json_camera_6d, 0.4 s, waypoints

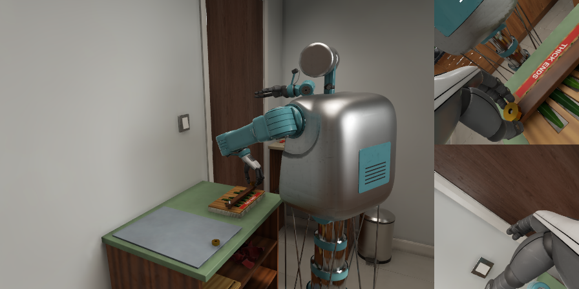R 212 -256 1507, -98 11 -15, -15 1 99, 96, tips 15 -12 123, 21 106 124, 4 106 125. L 178 188 1526, 3 97 23, -77 -13 63, 32, tips 15 -23 125, 24 -70 126, 6 -70 125. Base. Camera 615, -4 -97 -23
{"right": {"position": [0.212, -0.256, 1.507], "rotation": [-0.111, -0.994, -0.012, -0.153, 0.006, 0.988], "gripper": 0.096, "thumb": [0.015, -0.012, 0.123], "index": [0.021, 0.106, 0.124], "middle": [0.004, 0.106, 0.125]}, "left": {"position": [0.178, 0.188, 1.526], "rotation": [-0.640, 0.195, -0.743, -0.767, -0.127, 0.628], "gripper": 0.032, "thumb": [0.015, -0.023, 0.125], "index": [0.024, -0.070, 0.126], "middle": [0.006, -0.070, 0.125]}, "base": [0.000, 0.000, 0.000]}

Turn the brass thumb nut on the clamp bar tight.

{"right": {"position": [0.212, -0.256, 1.507], "rotation": [-0.111, -0.994, -0.012, -0.153, 0.005, 0.988], "gripper": 0.096, "thumb": [0.015, -0.012, 0.123], "index": [0.021, 0.106, 0.124], "middle": [0.004, 0.106, 0.125]}, "left": {"position": [0.178, 0.188, 1.526], "rotation": [0.176, 0.223, -0.959, -0.984, 0.073, -0.163], "gripper": 0.033, "thumb": [0.015, -0.022, 0.125], "index": [0.024, -0.070, 0.126], "middle": [0.006, -0.070, 0.125]}, "base": [0.000, 0.000, 0.000]}
